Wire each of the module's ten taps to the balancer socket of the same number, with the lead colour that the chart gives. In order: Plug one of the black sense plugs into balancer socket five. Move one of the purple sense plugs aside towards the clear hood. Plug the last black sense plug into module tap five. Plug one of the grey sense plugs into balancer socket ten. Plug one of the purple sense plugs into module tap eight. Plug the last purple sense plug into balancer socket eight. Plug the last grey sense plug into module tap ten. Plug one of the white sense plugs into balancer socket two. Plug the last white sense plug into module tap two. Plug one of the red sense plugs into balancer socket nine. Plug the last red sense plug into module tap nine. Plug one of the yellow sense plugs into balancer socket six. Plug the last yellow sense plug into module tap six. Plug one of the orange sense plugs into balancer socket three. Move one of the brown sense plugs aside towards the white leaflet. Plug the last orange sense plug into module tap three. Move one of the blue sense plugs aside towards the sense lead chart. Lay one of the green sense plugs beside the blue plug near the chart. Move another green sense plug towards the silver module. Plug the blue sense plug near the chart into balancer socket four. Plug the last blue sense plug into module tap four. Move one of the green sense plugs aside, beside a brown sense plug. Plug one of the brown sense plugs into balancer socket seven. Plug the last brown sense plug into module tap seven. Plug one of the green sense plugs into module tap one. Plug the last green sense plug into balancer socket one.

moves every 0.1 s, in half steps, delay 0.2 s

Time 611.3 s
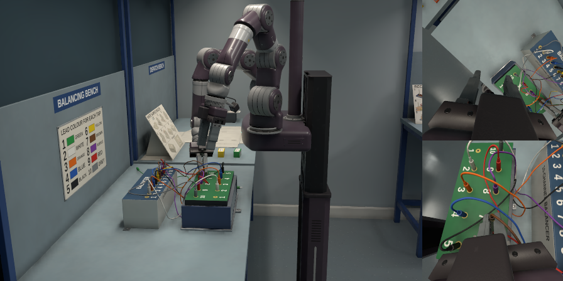C513 R488637683507574433401496486011e497526728 L493587598477597488452500588050e539488648

hold
hold
R502508504
R502500504
R502496504
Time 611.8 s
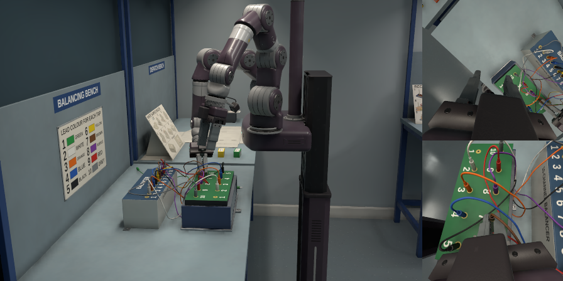C513 R488637683507573433401496485011e496527728 L493587598477597488452500588050e539488648

hold
R502494504
hold
hold
hold
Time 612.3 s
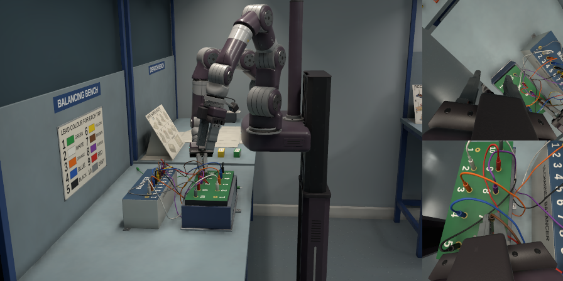C513 R488637683507575434401496486011e497526727 L493587598477597488452500588050e539488648

hold
R502500504
R502504504500500500510
R502504504500500500508
hold
R501494506
R501482512500504500500
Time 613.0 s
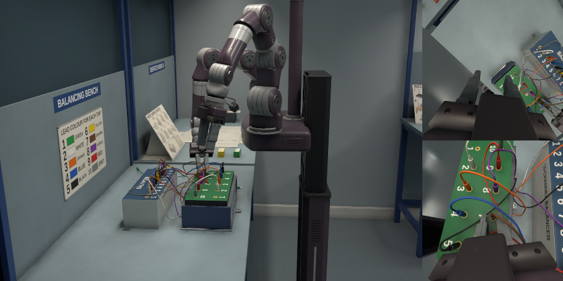C513 R488637683507575434401497486020e497526727 L493587598477597488452500588050e539487648

R501456530500510500500
R499430548500516502500
R490402559500522502500
R477390563500530502500
R445396554503548508500
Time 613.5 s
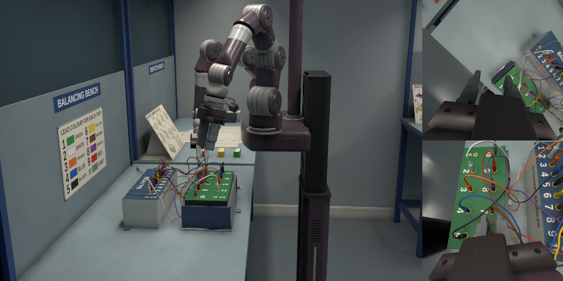C513 R488626690501575434400496494019e500518732 L493587598477597488452500588050e539488648

R419416549505564513500
R420458561509580505500
R438498581511590491504
R456522597510596479500
R471532602507598475506e504504502
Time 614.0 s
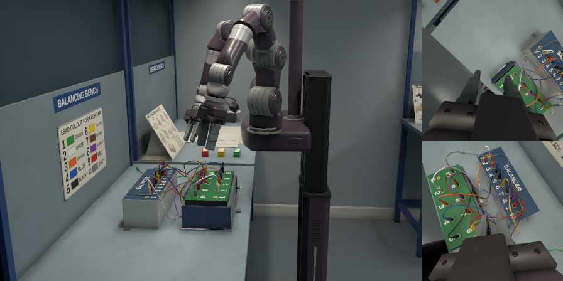C513 R472607705465577447411491545022e517499742 L493587598477597488452500588050e539488648

R488538596507594473500e500510500
R509544586507586469507e498516496 Le498498500
R548550569511564457500e491516495
R582552555516542444506
R597550544517520438500
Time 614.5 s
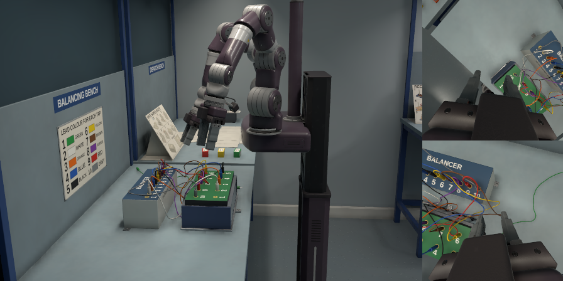C513 R468617729459590485470502595036e518500743 L493587598477597487452500588050e539488648

R596544532516508440500
R595542524511504438507
R606552515511512432500
R617560501510522424500
R616570479504534427500
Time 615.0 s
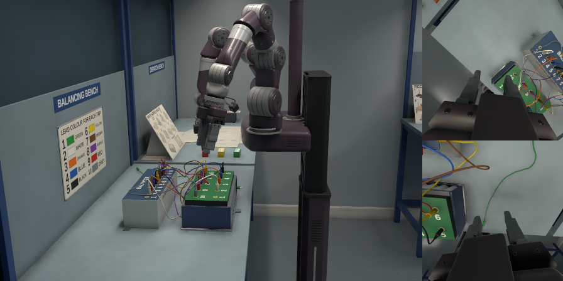C513 R492630737510600501485500599049e509505741 L493587598477597488452500588050e539487648

R607574462499540434500
R591580452496540442500e418634487 Le500502500
R569578454493534452500
R543564469493522471500
R521544486495512488500
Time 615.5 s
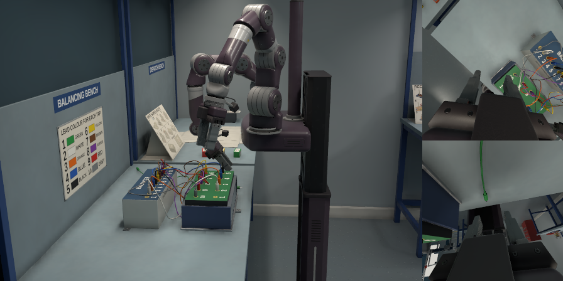C513 R519649730563577492515499599049e489532737 L493587598477597488452500588050e539487648

R508522497
hold
hold
hold
R502508500500500500475
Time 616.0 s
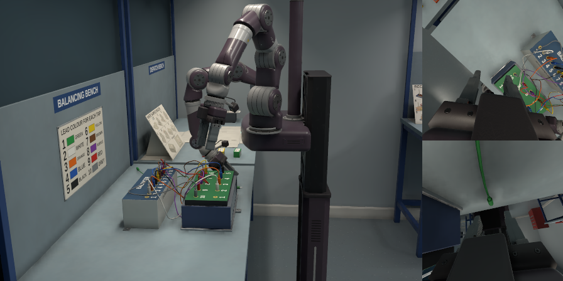C513 R523657727569571485522500598049e484547736 L493587598477597488452500588050e539487648

R504518500
R506530501
R506538501498500500500
R504538502
R502528502
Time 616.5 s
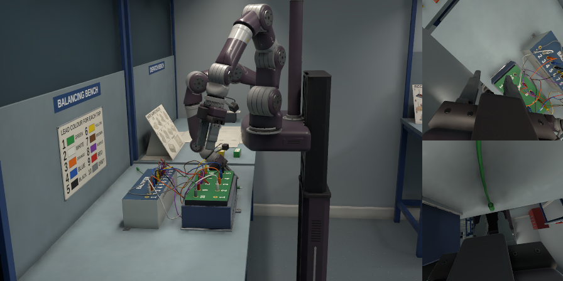C513 R523661726569571485522500598024e484551736 L493587598477597488452500588050e539487648

R500518502
R500510500
hold
R502506500500500502476
hold
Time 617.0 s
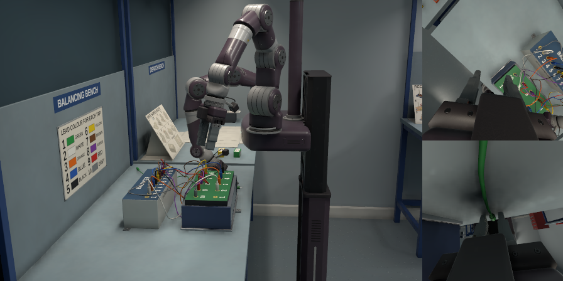C513 R523667726570570484522500598024e483557736 L493587598477597488452500588050e539487648

hold
hold
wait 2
R504498500
R502484500500498502500
R496448498501488506500
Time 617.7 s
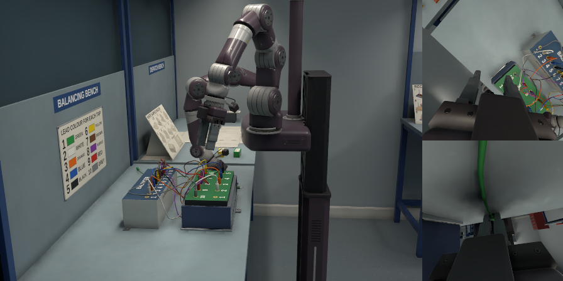C513 R523667726569570484522500598010e483557736 L493587598477597488452500588050e539487648

R484414498501476512500
R472392499501462524500
R460382502500454536500
R448382502495450547500
R437384499492448553500
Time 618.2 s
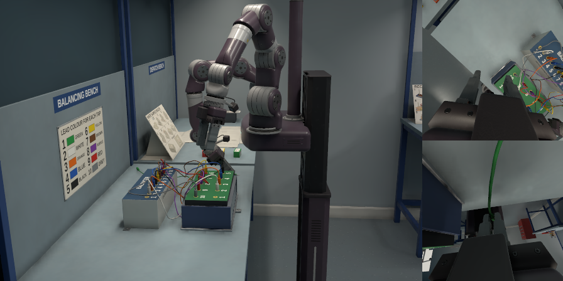C513 R518649726560580497502502600010e488538731 L492587598477597488452500588050e539487648

R430390489488450558500
R425394476485454562500
R421400456479466565500
R419404436473480565500
R421410416468488562500
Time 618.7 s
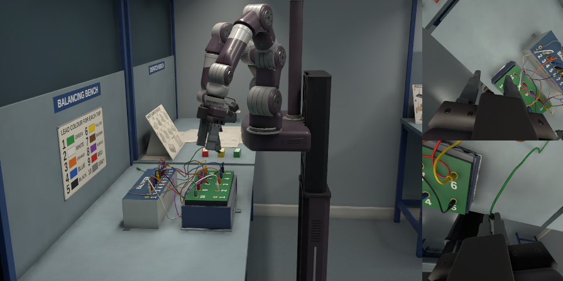C513 R501620722512599504460501592010e513501731 L493587598477597488452500588050e539487648

R425418399464490558500
R431432387463488550500
R438448374465484544500
R449466361468482536500
R464482353469478529500
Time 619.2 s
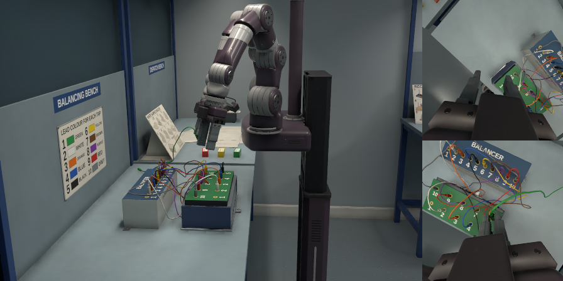C513 R481599698464590475448504586010e532489735 L493587598477597488452500588050e539487648

R488494350477466525500
R510500354482452524500
R529508358488446521500
R544522365490444517500
R553544376491444513500
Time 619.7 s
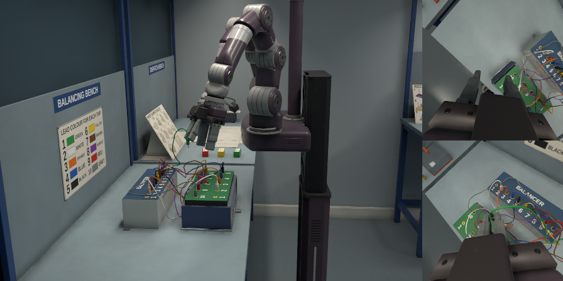C513 R477596660457572446425504566010e528496722 L493587598477597488452500588050e539487648

R561568393495446509500
R570594420500452502500
R573608448504458498500
R562602475506466495500
R548584493508476495500
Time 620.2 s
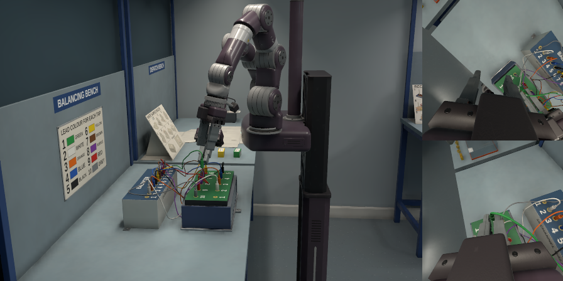C513 R490610633477567430404499529010e523511704 L493587598477597487452500588050e539487648

R526558501506488497500
R513534505504496498500
R502518504
R500508504502500500500
R500504504
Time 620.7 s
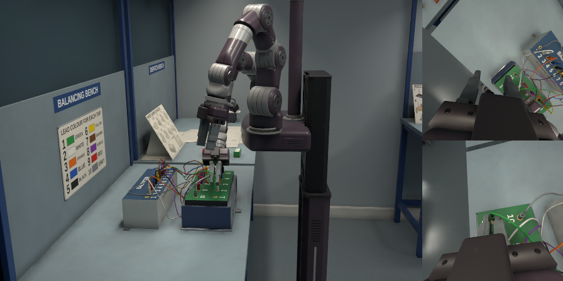C513 R500629629493571430401501512010e520525695 L493587598477597488452500588050e539487648

R502500502
hold
hold
R503502506
R503506508498500500500
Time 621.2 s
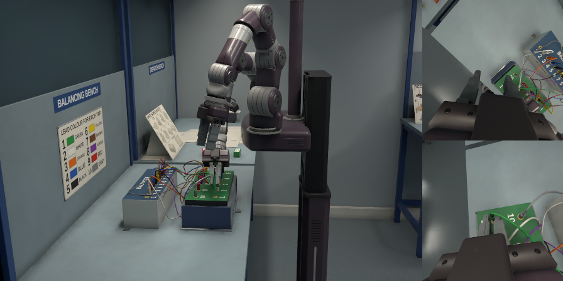C513 R500630630493572431401501512010e520526695 L493587598477597488452500588050e539487648

R503508508
R503508506
R502508502
R502506498
R500504496
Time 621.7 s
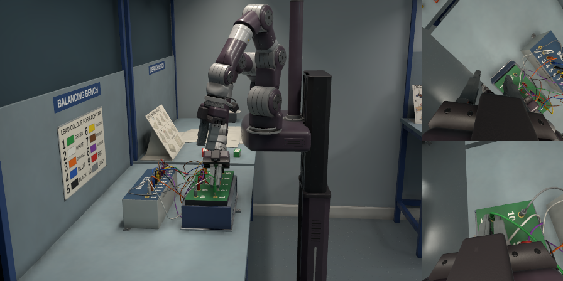C513 R500631630493571430401501512010e519527695 L493587598477597488452500588050e539487648

R500504498
R500508502
R502510504
R502512504500500500500
hold
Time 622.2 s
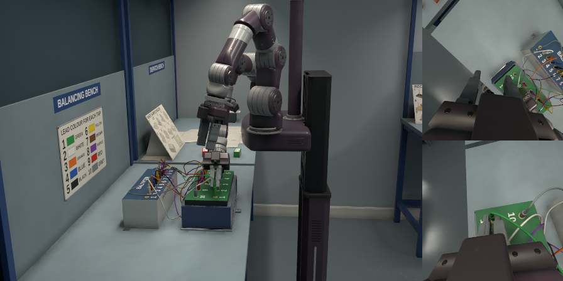C513 R500633630492570429401501511010e519528694 L493587598477597488452500588050e539487648

hold
hold
R502506502
R502502502
hold
R502502504
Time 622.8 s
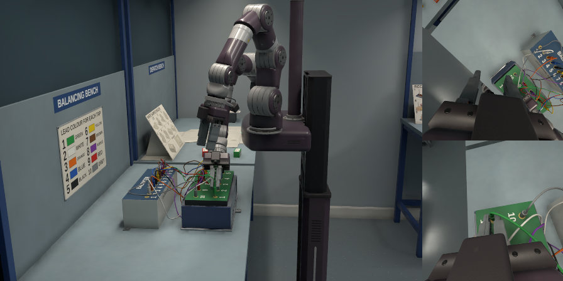C513 R500633630492570429401501512010e519529694 L493587598477597488452500588050e539487648

R504502504
R504502504
hold
R502502502
hold
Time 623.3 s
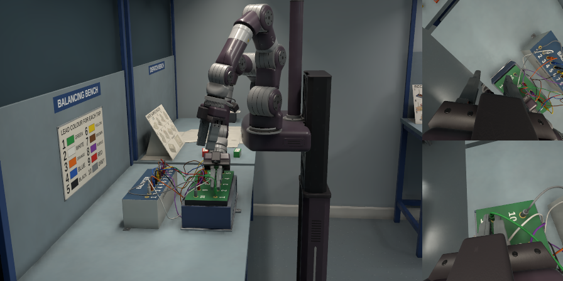C513 R500633630492571430401501512010e519529694 L493587598477597488452500588050e539487648

hold
hold
R502508502
R502514504
R502518504
R502518502
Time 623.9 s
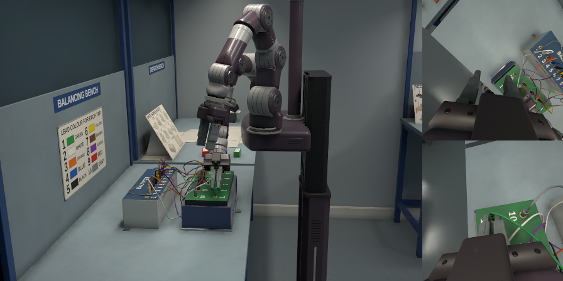C513 R500634630492571430401501512010e519529694 L493587598477597488452500588050e539487648

R502522502
R502524502
R502520504
R502518504
hold
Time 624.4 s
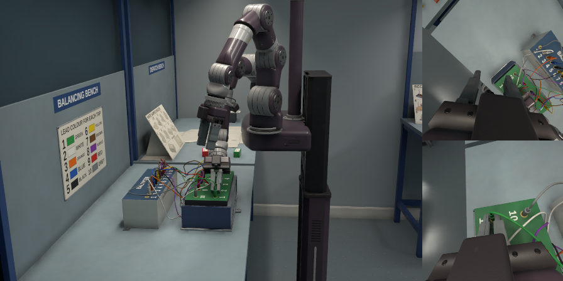C513 R500636630492569428401500511010e518532693 L493587598477597488452500588050e539487648

hold
R502508504
R500500504
R500496504
R500494504
hold
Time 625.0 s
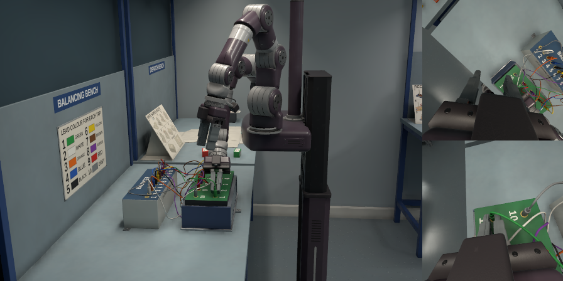C513 R500636630492570429401501511010e518532693 L493588598477597488452500588050e539487648

hold
hold
hold
R500498504
R500504504500500500510
R500504504500500500509
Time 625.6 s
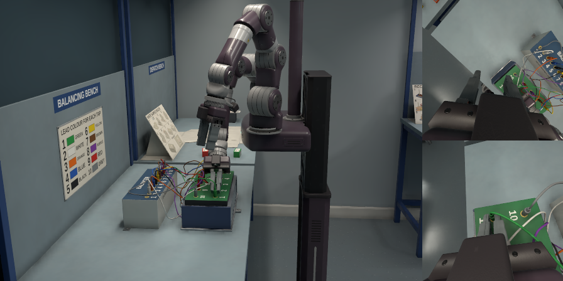C513 R500636630493571430401501511010e519531693 L493587598477597488452500588050e539487648

hold
hold
hold
R503490506
R504476516500502500500
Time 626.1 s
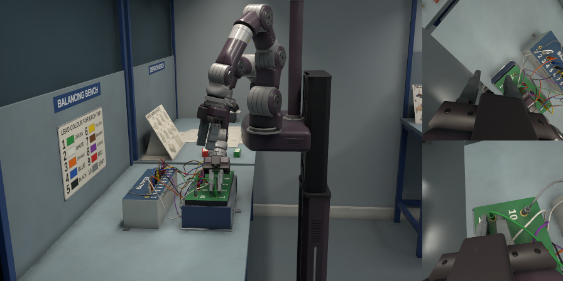C513 R500637630493571430401501511019e518532693 L493587598477597488452500588050e539487648

R506450538500504500500
R508424557500506500500
R509398567500510500500
R506388572504516500500
R487402584510532495500
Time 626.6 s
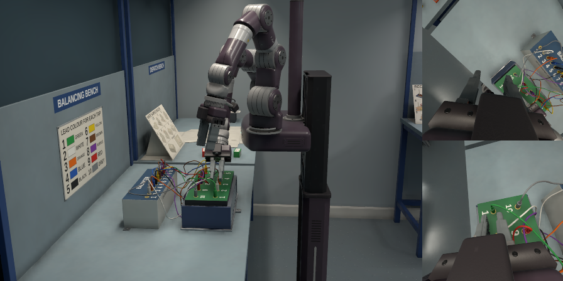C513 R501625639490571430401501515019e520522698 L493587598477597488452500588050e539487648

R464430596513550493500
R443466607517566488500
R432492614520572482500
R425506623528566477500
R421508625535556474503
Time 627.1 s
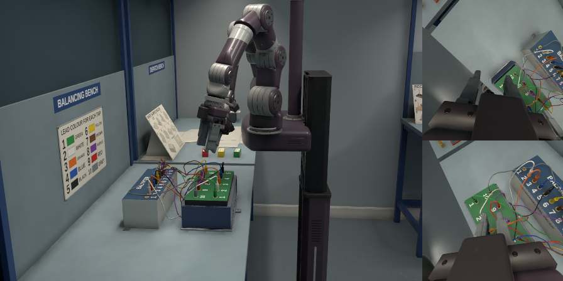C513 R493607662470578446415504552019e529500716 L493587598477597488452500588050e539487648

R419506625539540470500
R419504625541526467508
R417504626542498477500
R419508625548472493505
R424506619553448504500
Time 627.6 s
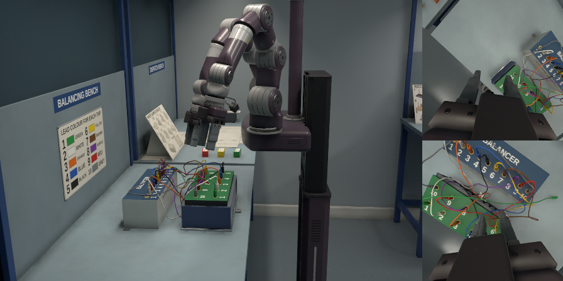C513 R476608689476595480439501579030e522497725 L493587598477597488452500588050e539487648

R427506610555434510506
R429512604559428510500
R430524598561428505506
R433540590563428501500
R438556579562428497503
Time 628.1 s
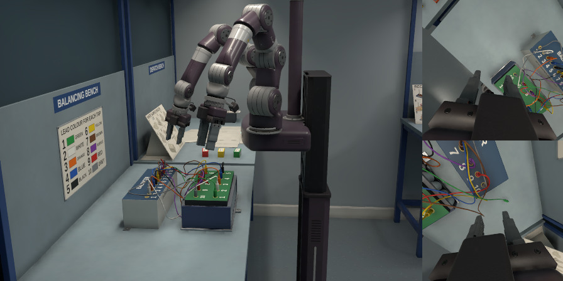C513 R454612721474595517410470532047e510502730 L493587598477597488452500588050e539487648

R447574566559428492500
R454588555557430488500
R457600551553434486500
R459608549549436487500
R463608544540446494500
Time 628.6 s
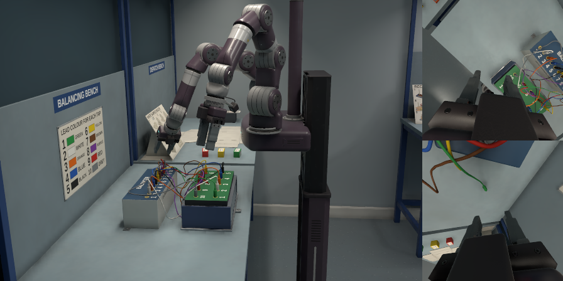C513 R440630739462582543411481458050e496521727 L493587598477597488452500588050e539487648

R470602537528456501500
R482578524516472502500
R493552513
R498524504
hold
